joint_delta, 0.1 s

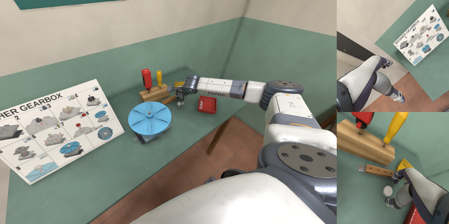R joints 64 62 -80 95 44 -56 63, 607 -379 45, 0 0 -100, 96 -28 0, 52, tips 15 13 124, 24 80 126, 6 80 126, -10 42 61, -21 40 55. L joints -50 76 100 122 96 -101 18, 330 464 387, 0 0 -100, -100 0 0, 96, tips 15 12 123, 21 -106 124, 4 -106 125, -13 -107 122, -28 -104 102. Torso joints 685. Base. Head -28 48. Camera 120 -37 595, 59 -31 -74, -47 -88 0

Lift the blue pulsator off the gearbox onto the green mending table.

R534510518570527438478502t501499500i500501500m500501500r500500501l501499504 B500500500 E501500
